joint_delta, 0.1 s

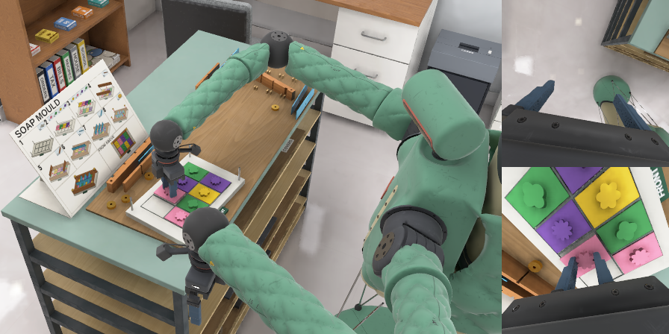R joints 98 21 -98 96 -84 84 20, 763 70 56, 1 0 -100, -82 58 -1, 31. L joints 24 116 -8 128 119 -88 31, 467 509 263, 0 0 -100, 0 -100 0, 110. Torso joints 514. Base. Camera 202 1159 1289, 20 -70 -68, -95 -32 5

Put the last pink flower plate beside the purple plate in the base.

R500502500501499500499490
